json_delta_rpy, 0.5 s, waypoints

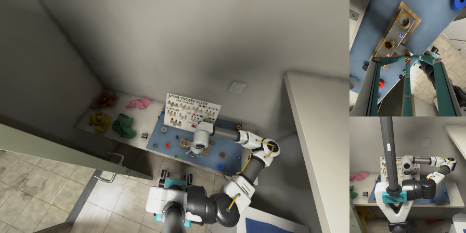R 319 -99 949, 0 0 -100, -100 2 0, 15, tips 0 -14 199, 12 7 199, -12 8 199. Base. Camera 94 3 1831, 50 8 -86, 15 -99 0

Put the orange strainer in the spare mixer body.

{"arm": {"position": {"x": -0.1, "y": -0.4, "z": -4.6}, "grip": 0.00, "thumb": {"thumb_x": 0.0, "thumb_y": 5.3, "thumb_z": -1.7}, "index": {"index_x": -8.1, "index_y": -2.5, "index_z": -2.3}, "middle": {"middle_x": 8.2, "middle_y": -4.5, "middle_z": -3.0}}}
